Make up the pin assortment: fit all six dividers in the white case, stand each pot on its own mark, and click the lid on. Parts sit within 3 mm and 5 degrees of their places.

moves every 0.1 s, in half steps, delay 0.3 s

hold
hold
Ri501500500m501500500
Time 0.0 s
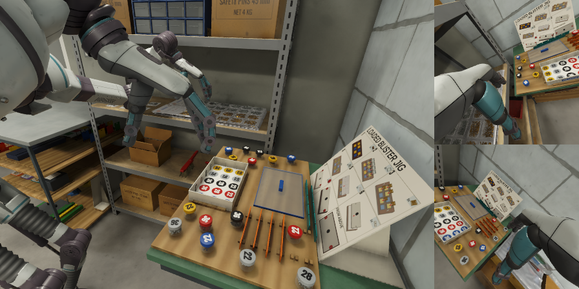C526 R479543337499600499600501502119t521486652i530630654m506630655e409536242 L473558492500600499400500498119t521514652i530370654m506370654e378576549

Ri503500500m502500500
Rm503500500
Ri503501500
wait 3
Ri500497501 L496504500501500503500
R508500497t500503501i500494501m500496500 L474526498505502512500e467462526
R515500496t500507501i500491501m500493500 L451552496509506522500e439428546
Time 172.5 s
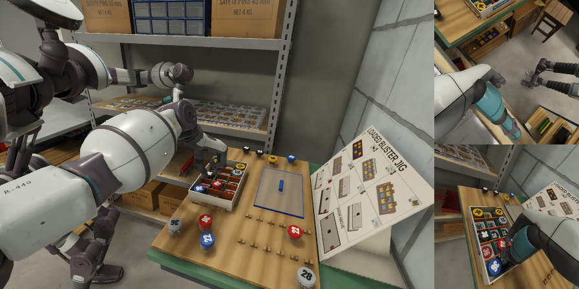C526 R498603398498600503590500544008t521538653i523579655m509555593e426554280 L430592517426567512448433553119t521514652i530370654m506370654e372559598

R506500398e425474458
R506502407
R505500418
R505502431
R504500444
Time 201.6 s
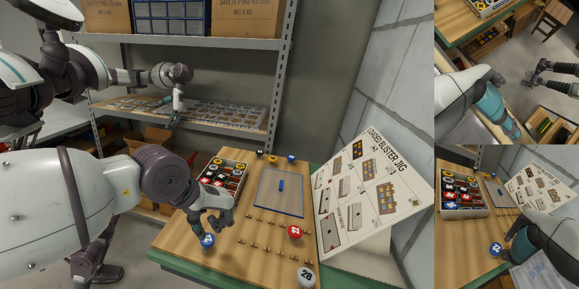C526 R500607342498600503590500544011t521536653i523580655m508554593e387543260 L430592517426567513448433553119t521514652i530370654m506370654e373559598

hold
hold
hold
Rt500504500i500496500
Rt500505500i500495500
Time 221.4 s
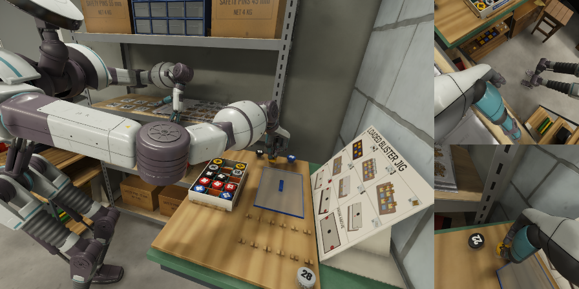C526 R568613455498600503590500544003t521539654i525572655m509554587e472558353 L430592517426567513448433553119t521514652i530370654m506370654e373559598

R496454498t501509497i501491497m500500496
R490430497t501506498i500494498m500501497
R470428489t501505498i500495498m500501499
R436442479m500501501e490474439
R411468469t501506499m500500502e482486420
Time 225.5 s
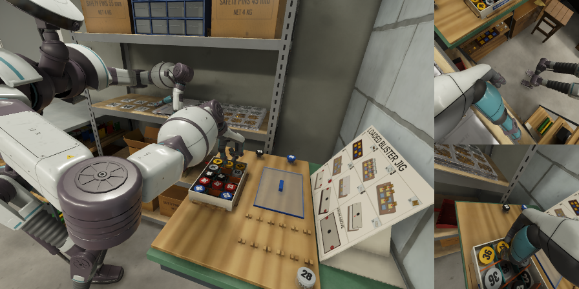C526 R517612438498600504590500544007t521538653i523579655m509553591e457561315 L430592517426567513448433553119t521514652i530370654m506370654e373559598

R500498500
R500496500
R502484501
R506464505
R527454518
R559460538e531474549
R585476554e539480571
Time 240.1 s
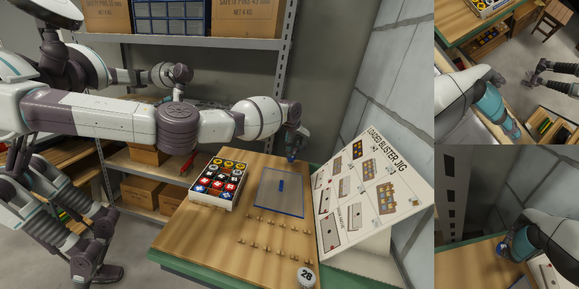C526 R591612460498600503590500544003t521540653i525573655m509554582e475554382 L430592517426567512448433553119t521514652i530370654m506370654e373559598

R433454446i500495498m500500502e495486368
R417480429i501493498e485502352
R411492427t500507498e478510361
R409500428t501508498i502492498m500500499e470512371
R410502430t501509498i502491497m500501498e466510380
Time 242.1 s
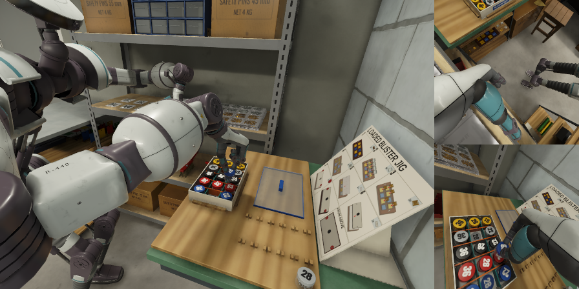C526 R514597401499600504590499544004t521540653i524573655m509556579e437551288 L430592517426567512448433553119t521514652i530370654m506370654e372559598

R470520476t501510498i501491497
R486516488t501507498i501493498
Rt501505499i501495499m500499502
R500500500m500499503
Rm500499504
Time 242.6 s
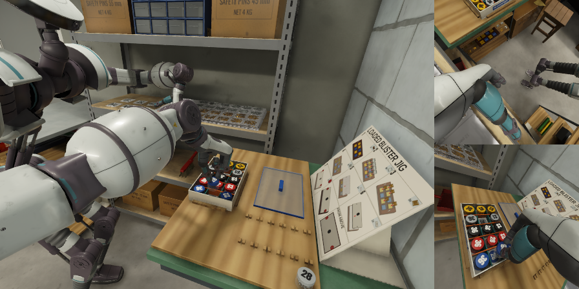C526 R501600391498600504590500544004t521540654i524573655m509556579e423550277 L430592517426567512448433553119t521514652i530370654m506370654e373559598

Ri501495498
R500510500
R500528500
R500544500
R500548500
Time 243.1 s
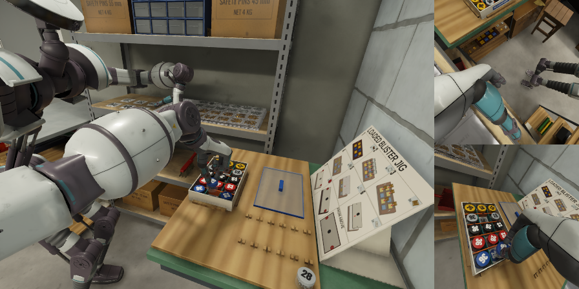C526 R501600391498600504590500544004t521540654i524573655m509555583e422550277 L430592517426567513448433553119t521514652i530370654m506370654e373559598

R500540500e496508498
R500530500
R500516500
R500508500
hold
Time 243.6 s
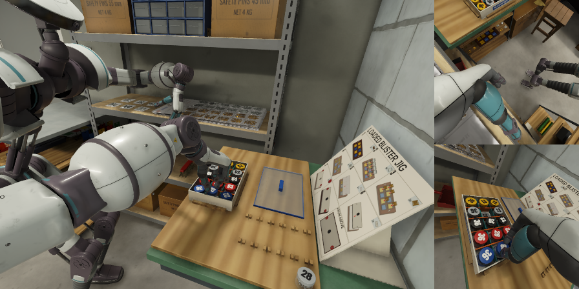C526 R501610391498600504590500544004t521540654i524573655m509555583e422554277 L430592517426567513448433553119t521514652i530370654m506370654e373559598

hold
R500500500
Rm500500501
Rt500504499i500498499m500500503
Rt500501499i499502499m500498505
Rt500498500i499505500m500498506
Ri499505500m500499505
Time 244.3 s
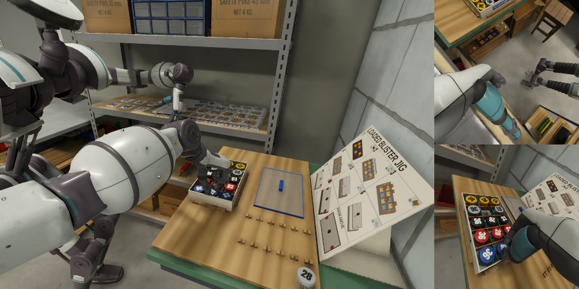C526 R501612391498600504590500544004t521540654i524573655m509555583e422554277 L430592517426567513448433553119t521514652i530370654m506370654e373559598

hold
Rm500501503
hold
Rm500501502
hold
R500498500
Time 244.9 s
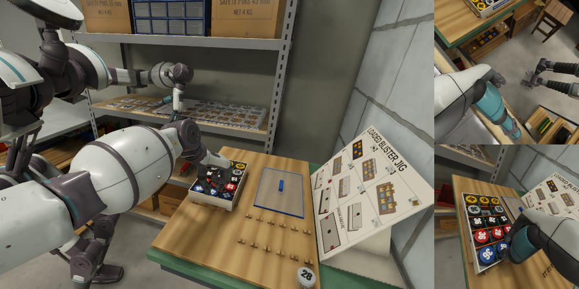C526 R501612391498600504590500544008t521538654i523579655m509554592e422554277 L430592517426567513448433553119t521514652i530370654m506370654e373559598

R500496500
R501492498
R503476495
R509460487
R530456462
R553466435
R568480413
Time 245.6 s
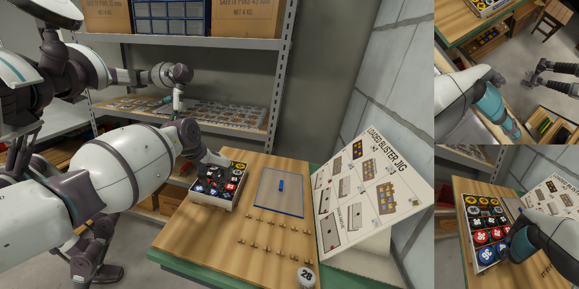C526 R501610391498600504590500544008t521538654i523579655m509554593e422553277 L430592517426567513448433553119t521514652i530370654m506370654e373559598

R572494409e479486485
R573502407e480488486
R575502408e488492492
R573500407e492494494
R573500407
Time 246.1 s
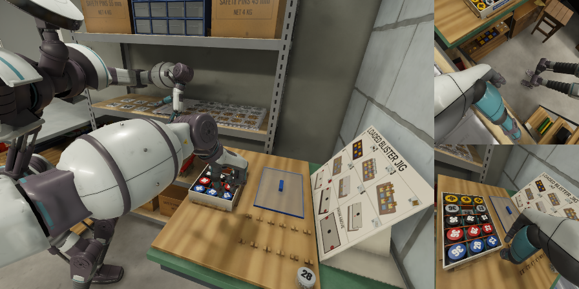C526 R513603375498600504590501544008t521538654i523579655m509554593e417549274 L430592517426567512448433553119t521514652i530370654m506370654e373559598

R573500407
R575500408
R572502409
R572502409
R572500411e521500515
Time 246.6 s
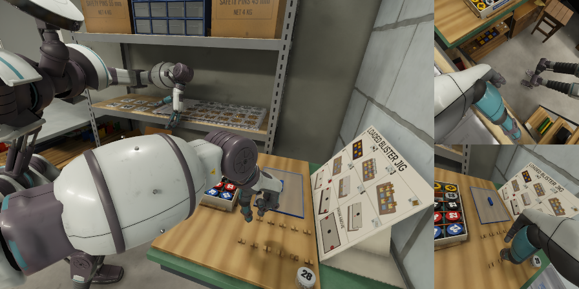C526 R532603351497600504590501544008t521538654i523579655m509554593e416548273 L430592517427567512448433553119t521514652i530370654m506370654e373559598

R570500414e529496519
R563500424
R554502433
R543500445
R532500458
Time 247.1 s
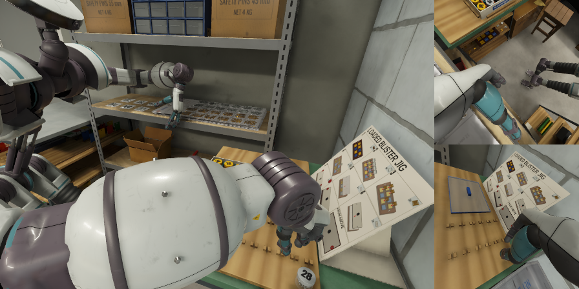C526 R549603328498600504590500544008t521538654i523579655m509554593e422549276 L430591517427567513448433553119t521514652i530370654m506370654e373559598

R518500478
R506500492
hold
hold
hold
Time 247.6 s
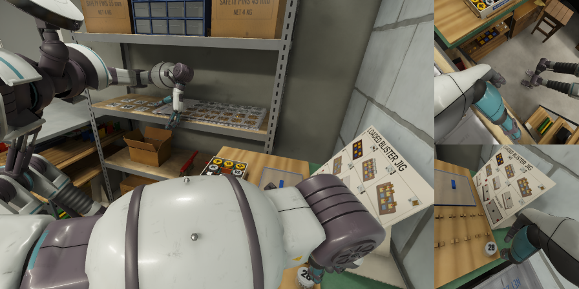C526 R559603315498600504590500544008t521538654i523579655m509554593e428550280 L430592517427567513448433553119t521514652i530370654m506370654e373559598

R493514514t500498500i500502500
R486526529
R482538536
R486538529
R491538518e496506498
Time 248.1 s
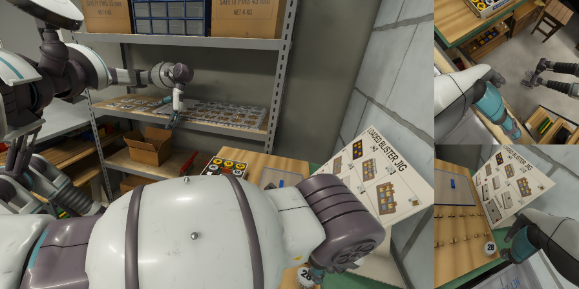C526 R559604316498600503590500544009t521537654i523579655m509554593e427550280 L430592517426567513448433553119t521514652i530370654m506370654e373559598

R496530507
R499516502
hold
hold
hold
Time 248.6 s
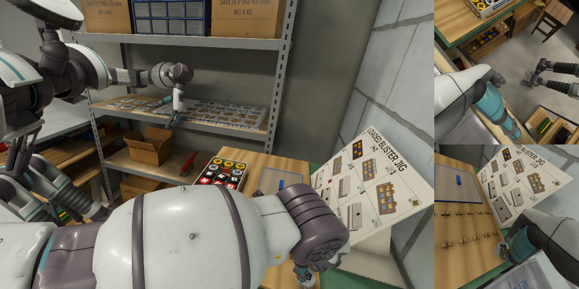C526 R556613322498600503590500544011t521536654i523580655m509554593e426552279 L430592517426567512448433553119t521514652i530370654m506370654e373559598

hold
Rt500505500i500496500
Rt500506500i500495500
Rt500507500i500495500
Rt501507500i501494500
Rt501506500i501494500
Rt501501499i501494500
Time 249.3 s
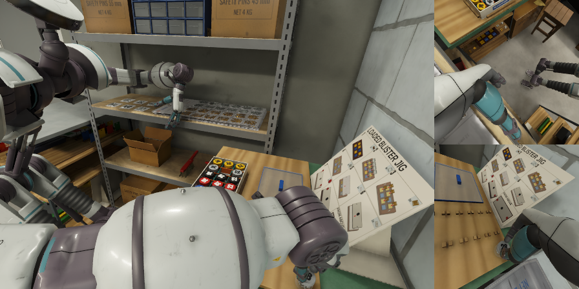C526 R556613322498600503590500544006t521540654i523577655m509554593e426553279 L430592517426567513448433553119t521514652i530370654m506370654e373559598

Rt501505498i501496498
Rt501508497i501493497m500500497
Rt501513496i501490496m500499496
Rt501512497
Rm500500496
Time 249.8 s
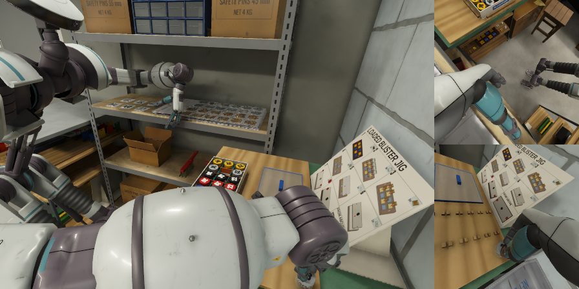C526 R556613322498600503590500544003t521541654i524574655m509554593e426553279 L430592517426567512448433553119t521514652i530370654m506370654e373559598

Rm500500496
hold
Rm500500496
R500496500
R500480500m500500496
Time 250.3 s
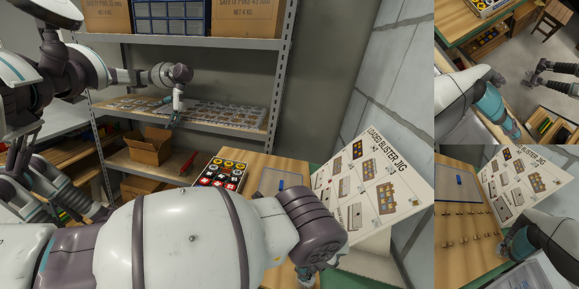C526 R556613322498600503590500544002t521542654i524575655m509554586e426553279 L430592517426567512448433553119t521514652i530370654m506370654e373559598

R501456503t501510497i501491497m500500496
R496430509t501507498i501494498m500501497
R484426532i501495499m500501499
R473442563m500501502e495474493
R462468590
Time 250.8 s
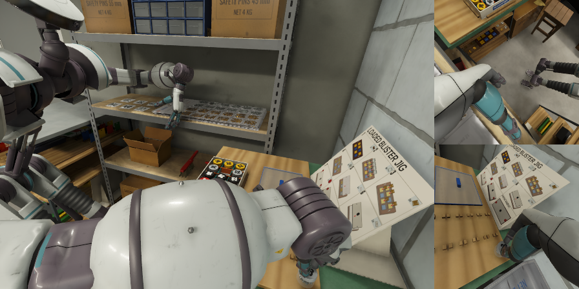C526 R556608322498600503590500544002t521542654i524575655m509554581e426552279 L430592517426567513448433553119t521514652i530370654m506370654e373559598

R456486601i501493498m500500502
R454498605t501508498i501492498
R455502603i501491497m500500499
R457502604t501510497i501490497m500500497e510498507
R456500606i502489497m500501497e513494509
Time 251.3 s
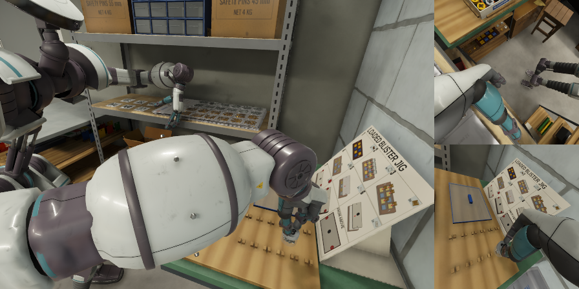C526 R548597341498600503590500544002t521542653i524575656m509555582e424547278 L430592517426567512448433553119t521514652i530370654m506370654e373559598

R456498606t501511497
R454500605
R454498605m500500499
R454500605e531504527
R454500605e536502531
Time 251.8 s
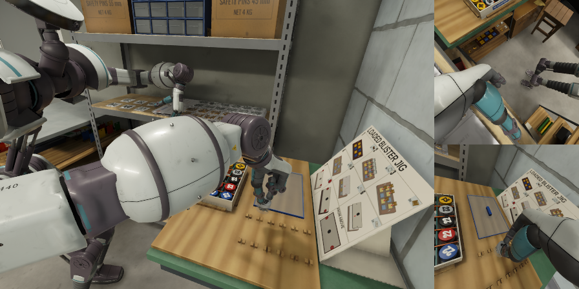C526 R537598367498600503590500544003t521542653i524575656m509556579e427547280 L430592517426567513448433553119t521514652i530370654m506370654e373559598

R457500604e538504535
R456502606e541506538
R456500606e544504542
R455500603
R458500598
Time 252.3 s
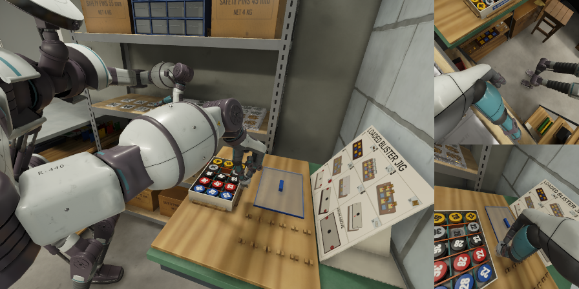C526 R526597394498600503590500544003t521542653i524575656m509556579e435548287 L430592517426567513448433553119t521514652i530370654m506370654e373559598

R462502589
R466504577e535504542
R474510561t501510497i501490497
R481516542t501509497i501491497
R487520525t501506498i501494498m500500501
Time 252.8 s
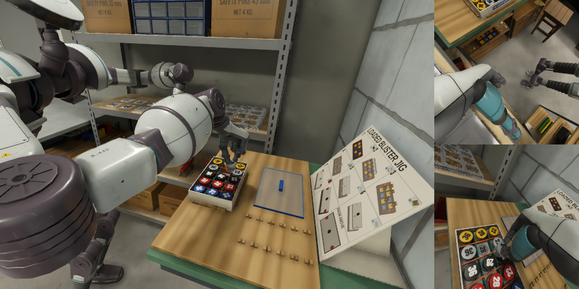C526 R516598418498600503590500544003t521542653i524575656m509556579e447551298 L430592517426567513448433553119t521514652i530370654m506370654e373559598

Ri501494498m500499502
Rt501506499m500499503
R500500500m500499503
hold
hold
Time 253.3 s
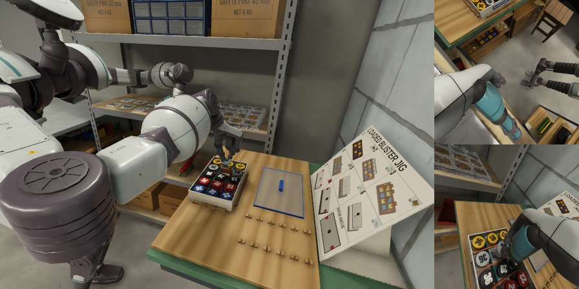C526 R513601426498600503590500544003t521542653i524575655m509555580e451552304 L430592517426567513448433553119t521514652i530370654m506370654e373559598

hold
R501518498
R501536498
R499548497m500500501
R500544500
R500534500
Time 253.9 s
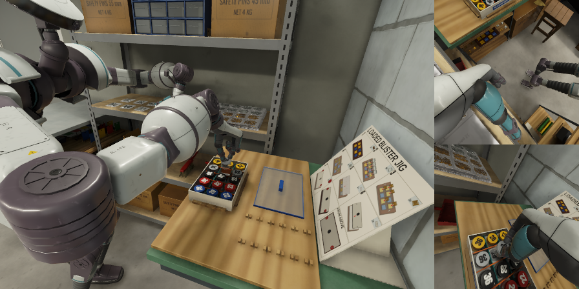C526 R513601427498600504590500544002t521542654i524575655m509555582e451553304 L430592517426567512448433553119t521514652i530370654m506370654e373559598

R500524500e498506499
R501510498501500498500
R501504498
hold
hold
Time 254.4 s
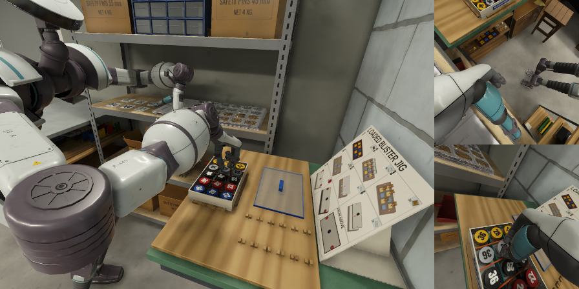C526 R513611426498600504590500544002t521542654i524575655m509555583e450558304 L430592517426567513448433553119t521514652i530370654m506370654e373559598

Rt500505499i500495499m500500501
Rt501501499i500499499m500499504
Rt500497499i499502499m500500506
Rt500496500i499503500
Rt500496500i499504500m499502505
Ri500502500m500500503
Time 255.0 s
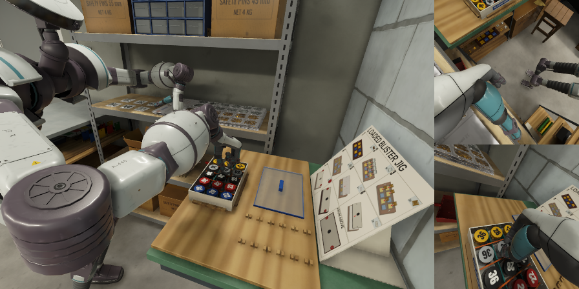C526 R513612426498600504590500544002t521542654i524575655m509554584e450558304 L430592517426567513448433553119t521514652i530370654m506370654e373559598

Rm500500503
hold
hold
hold
R500498500
R500496500
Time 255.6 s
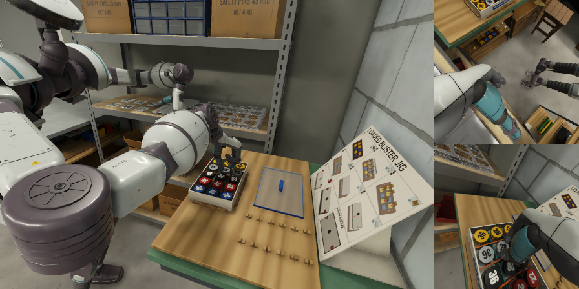C526 R513612426498600504590500544008t521538653i524578655m509555592e450558304 L430592517426567513448433553119t521514652i530370654m506370654e373559598

R500486500
R500470500
R500454500
R500450500
R499460502
hold
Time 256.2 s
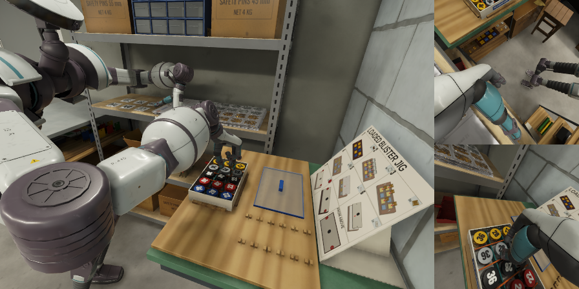C526 R513608426498600504590500544008t521538653i524578655m509555592e450557304 L430592517426567513448433553119t521514652i530370654m506370654e373559598

hold
hold
R500500500
hold
Rt500495501i500508502m499500505
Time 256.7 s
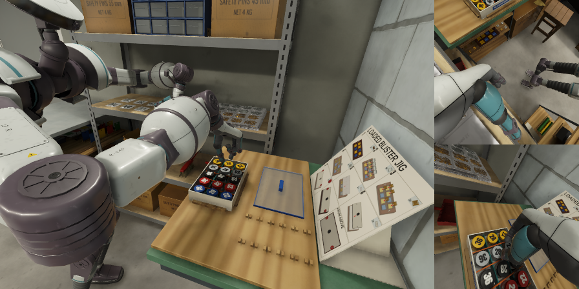C526 R513601426498600504590500544008t521538653i524578655m509555592e451554304 L430592517426567513448433553119t521514652i530370654m506370654e373559598

Rt499479503i501521503m498506527
Rt500465502i504534502m497534553
Rt501460499i508540498m500562554
Rt501467496i506528497m502563534
Ri506518496m502542511
Rm502522500
hold
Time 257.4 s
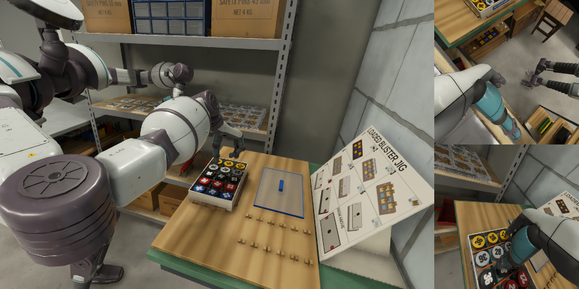C526 R513601426498600504590500544071t521506656i527612657m507583644e451554304 L430592517426567513448433553119t521514652i530370654m506370654e373559598

Ri501501500
Rt500499500m500502500
R503500499t500505501i500495501m500498500
R518502496500504500500t500508501i500491501m500494500e502494501
R539504488500508500500t500512501i500490500m500490500e504494504
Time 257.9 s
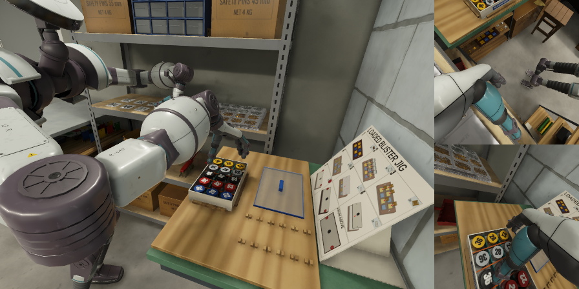C526 R513601426498600504590500544119t521487652i533630653m509629654e451554304 L430592517426567513448433553119t521514652i530370654m506370654e373559598

R557504484498516499500t500512501i500490500m500489501e510496512
R568508480498526499500i500490500m500489500e514502521
R571506479497534496500i500490500m500489500e518502527
R572506480497538496500i500489500m500489500e521500530
R571506479497538496500t500500498i500489500m500489500
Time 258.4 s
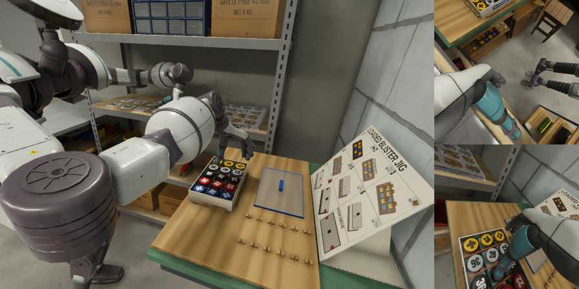C526 R520602424498600504592500539102t521497653i533618654m509621654e452553305 L430592517426567513448433553119t521514652i530370654m506370654e373559598

R572506480497536496500t500504499i500489500m500489500
R572506480498536495500t500508499i500489500m500489500
R572506480498536495500t500510500i500489500m500489500
R571506479498536495500t500511500i500489500m500489500e522500540
R571506479497536496500t500511500i500489500m500489500e523496543
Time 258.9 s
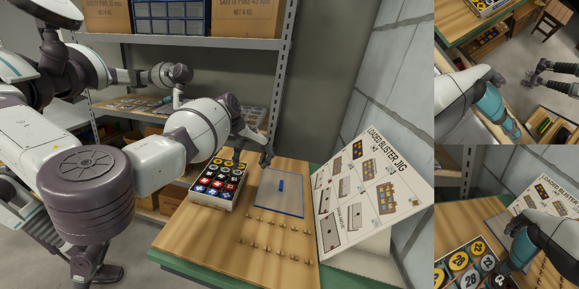C526 R537604419501600502600499510078t522504654i533601655m509604654e457553312 L430592517426567513448433553119t521514652i530370654m506370654e373559598

R571506479496536496500t500511500i500490500m500489500e525496548
R569506483497532496500t500511500i500495500m500495500e523500547
R559504485497522496500t500511500i500497500m500495500e517500538
R549502487499512497500t500511500e512498526
R529500492499506497500t500501500i500498500m500498500
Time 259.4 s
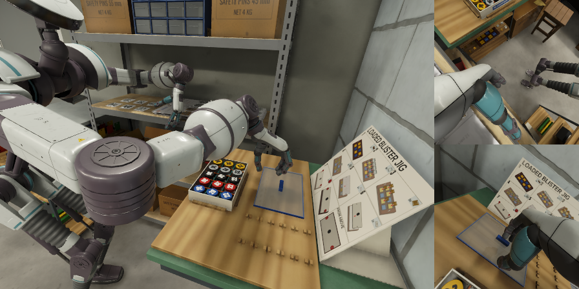C526 R555605413503600500598497479046t522519653i533585655m509586654e463554323 L430592517427567513448433553119t521514652i530370654m506370654e373559598

R512500495t500503499i500496499m500496499
Rt500502500i500499500m500499500
R500500500t500502500
Rt500504500i500499500m500499500
R500508500t499502500i500501500m500501500
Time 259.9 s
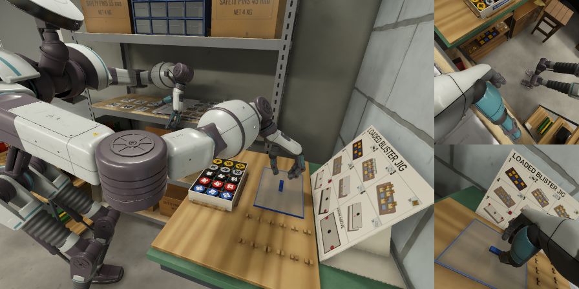C526 R566606410504600498595496468031t522530653i533581654m509581654e466554329 L430592517426567513448433553119t521514652i530370654m506370654e373559598

R499524502
R499542502t500501500
R499548502t500501500
R500546500
R500538500
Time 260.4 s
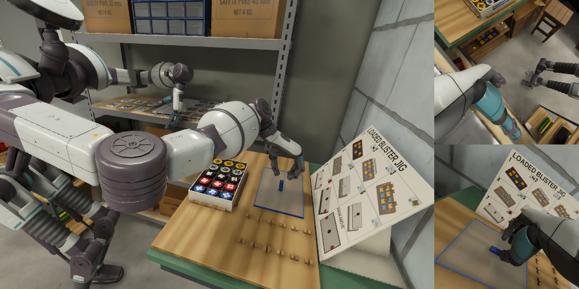C526 R566608410505600498595495468026t521534653i533580654m509581654e465555329 L430592517426567513448433553119t521514652i530370654m506370654e373559598

R500526500e499506502
hold
R500502500
hold
hold
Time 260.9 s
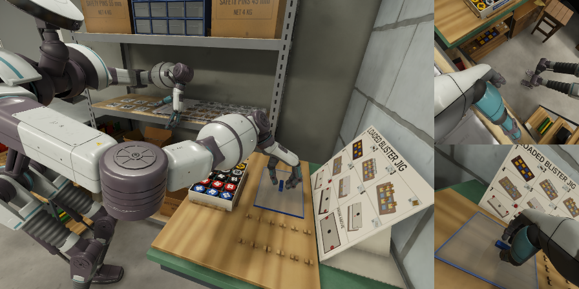C526 R565618410505600498595495468026t521535653i533581654m509581654e465560330 L430592517426567513448433553119t521514652i530370654m506370654e373559598

Rt500501500m500499500
Rt500504500i500496500m500496500
Rt500505500m500495500
Ri500496500m500495500
Rt500504500i500495500m500495500
Rt500504500m500495500
Rt500504500i500495500m500495500
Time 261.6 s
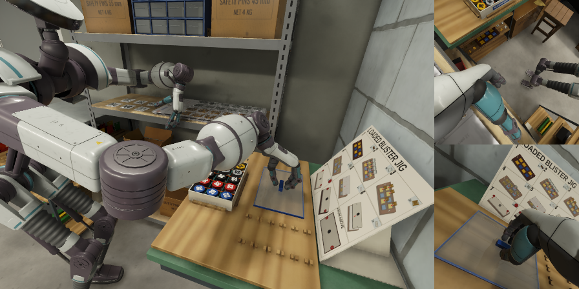C526 R565618410505600498595495468020t521538653i533578655m509578654e465559330 L430592517426567513448433553119t521514652i530370654m506370654e373559598

Rt500499500i500495500m500500499
Ri500497500m500501500
Rt501510497i500497498m500496498
Rt502522493i499493496m499490496
Rt503531488i498488495m499486494
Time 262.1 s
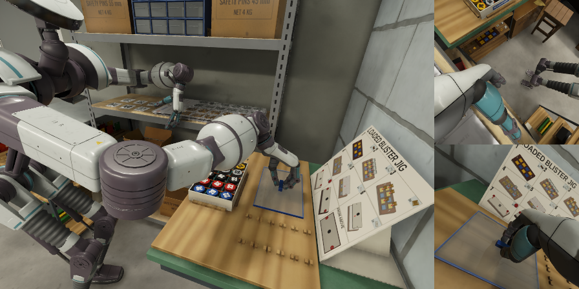C526 R565618410505600498595495468011t522541654i533573655m509573655e465559330 L430592517426567513448433553119t521514652i530370654m506370654e373559598

Rt503529489
Rt503527489
Ri497487495
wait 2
R500480500
R500456500
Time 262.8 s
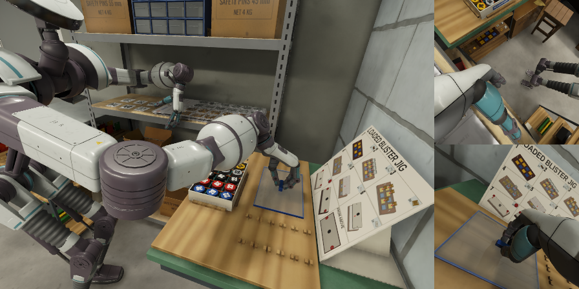C526 R565619410505600498595495468008t522544653i534572654m510572654e465559330 L430592517426567513448433553119t521514652i530370654m506370654e373559598

R497424501
R484410501e502460487
R449424504e494464472
R411458505e485480459
R386486505e479498454
